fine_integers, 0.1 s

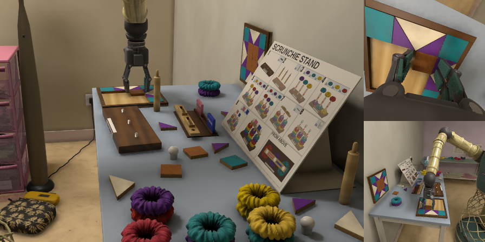R 748 114 35, 0 0 -100, 97 -26 0, 62. Base. Camera 110 -1238 474, 49 79 -36, 85 -52 3
74823,11362,3477,24921,19087,-41,6161,0,0,0

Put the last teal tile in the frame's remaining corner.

74842,11350,3903,24918,19085,-34,6164,2,0,2
